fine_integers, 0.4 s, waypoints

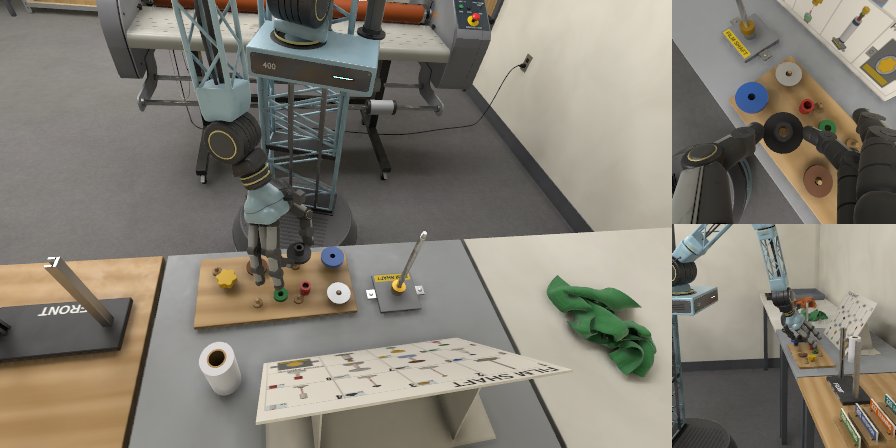R 627 116 82, 23 50 -83, 90 -43 0, 49, tips 0 -38 176, 30 98 175, 0 34 178, -30 100 174. Base. Camera 1073 194 701, -66 0 -75, -13 99 11
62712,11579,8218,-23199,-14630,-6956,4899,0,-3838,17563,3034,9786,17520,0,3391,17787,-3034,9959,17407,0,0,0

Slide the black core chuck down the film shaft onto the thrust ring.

63127,18322,15626,-23491,-14277,-7043,3449,0,-2836,17359,3034,9586,17620,0,2027,17410,-3034,9459,17607,14,0,-3
